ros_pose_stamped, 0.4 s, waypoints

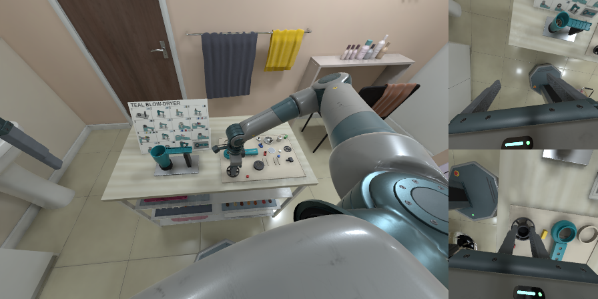R 470 -234 897, 0 0 -100, 94 -33 0, 33. L 463 328 1275, 0 0 -100, 0 -100 0, 128. Base. Head -24 52. Camera 124 -30 1576, 56 -25 -79, -40 -91 0
right_pose: {position: {x: 0.4699, y: -0.2343, z: 0.8973}, orientation: {x: 0.815, y: 0.579, z: 0.001, w: 0.002}}
right_gripper: {position: 0.0331}
left_pose: {position: {x: 0.4633, y: 0.3285, z: 1.2748}, orientation: {x: 1.000, y: 0.000, z: -0.001, w: 0.000}}
left_gripper: {position: 0.1280}
base: {forward: 0.0000, left: 0.0000, turn_left: 0.000}
head: {pan: -0.416, tilt: 0.905}

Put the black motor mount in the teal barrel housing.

right_pose: {position: {x: 0.5379, y: -0.1240, z: 1.0090}, orientation: {x: 0.815, y: 0.579, z: 0.000, w: 0.001}}
right_gripper: {position: 0.0000}
left_pose: {position: {x: 0.4636, y: 0.3292, z: 1.2746}, orientation: {x: 1.000, y: 0.000, z: -0.001, w: 0.000}}
base: {forward: 0.0000, left: 0.0001, turn_left: 0.000}
